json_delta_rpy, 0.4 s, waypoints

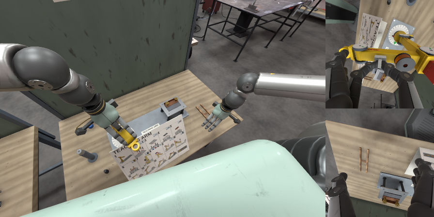R 376 -421 216, 15 -8 -99, -48 87 -14, 126, tips 0 -86 138, 23 85 140, 0 85 140, -23 84 140. L 384 98 387, 3 -12 -99, 87 48 -4, 0, tips 0 9 143, 23 -78 145, 0 -6 145, -23 -86 142. Base. Camera 123 -22 836, 54 -16 -83, -28 -96 0

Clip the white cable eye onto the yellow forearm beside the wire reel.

{"right": {"position": {"x": -0.3, "y": 0.1, "z": 0.2}, "rotation": {"roll": -0.1, "pitch": 0.0, "yaw": 0.0}, "thumb": {"thumb_x": 0.0, "thumb_y": -0.4, "thumb_z": -0.1}, "index": {"index_x": 0.0, "index_y": 0.4, "index_z": -0.4}, "middle": {"middle_x": 0.0, "middle_y": -0.1, "middle_z": 0.0}, "ring": {"ring_x": 0.0, "ring_y": 0.6, "ring_z": 0.2}}, "left": {"position": {"x": -0.7, "y": 0.3, "z": -10.8}, "thumb": {"thumb_x": 0.0, "thumb_y": -24.4, "thumb_z": -14.5}, "index": {"index_x": 0.0, "index_y": -0.1, "index_z": -0.1}, "middle": {"middle_x": 0.0, "middle_y": 37.0, "middle_z": -28.0}, "ring": {"ring_x": 0.0, "ring_y": 0.1, "ring_z": 0.1}}, "base": {"forward": -0.1, "left": 0.1, "turn_left": 0.0}}
